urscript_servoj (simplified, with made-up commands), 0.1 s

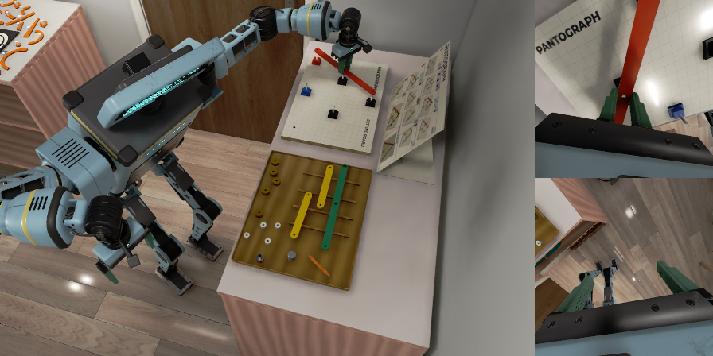R joints 19 125 30 118 126 -86 40, 394 -338 236, 0 0 -100, 0 -100 0, 110. L joints 120 95 -82 73 -92 97 -38, 344 731 87, 0 0 -100, -26 -97 0, 22. Torso joints 345. Base. Camera 994 -494 1239, -39 45 -80, 78 62 -4
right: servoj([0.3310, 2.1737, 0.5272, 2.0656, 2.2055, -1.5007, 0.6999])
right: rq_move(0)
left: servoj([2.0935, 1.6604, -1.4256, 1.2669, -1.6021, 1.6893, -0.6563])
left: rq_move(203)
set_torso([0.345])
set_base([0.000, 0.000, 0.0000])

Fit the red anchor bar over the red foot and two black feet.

left: servoj([2.0843, 1.6603, -1.4339, 1.2687, -1.5958, 1.6731, -0.6541])
left: rq_move(217)
set_base([0.000, 0.000, 0.0002])
